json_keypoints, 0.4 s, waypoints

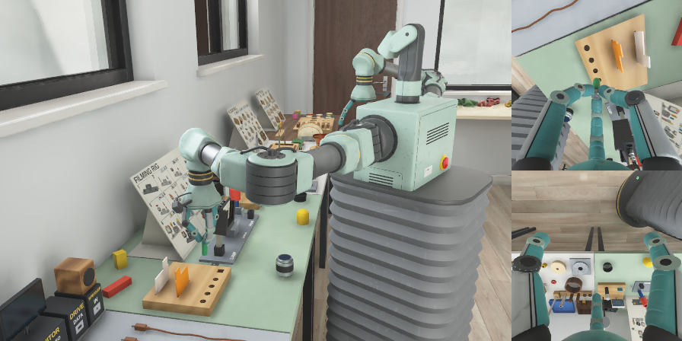R 366 -368 318, 0 0 -100, 0 100 0, 142, tips 0 -82 147, 71 41 147, -71 41 147. L 295 524 177, 2 -1 -100, 76 66 1, 9, tips 0 11 146, 11 -6 147, -12 -7 146. Base. Camera -498 1171 670, 65 -70 -30, -73 -68 -2
{"right": {"points": [365.6, -368.6, 438.4, 366.3, -449.4, 318.3, 366.2, -287.3, 318.6], "thumb": [0.0, -81.8, 146.7], "index": [70.7, 40.8, 146.7], "middle": [-70.8, 40.7, 146.7]}, "left": {"points": [292.9, 524.6, 297.0, 306.4, 533.5, 177.3, 284.5, 514.4, 176.9], "thumb": [0.0, 10.9, 146.3], "index": [11.0, -6.3, 146.7], "middle": [-12.2, -6.9, 146.3]}, "base": [0.0, 0.0, 0.000]}

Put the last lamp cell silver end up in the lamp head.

{"right": {"points": [366.7, -368.6, 438.2, 366.4, -449.8, 318.4, 366.4, -287.7, 318.1], "index": [70.7, 40.7, 146.8]}, "left": {"points": [353.8, 439.5, 359.1, 366.0, 444.1, 239.4, 349.7, 432.6, 238.9], "thumb": [0.0, 0.9, 141.3], "index": [-3.0, 1.8, 137.7], "middle": [0.9, 0.0, 138.3]}, "base": [0.0, -0.1, 0.000]}
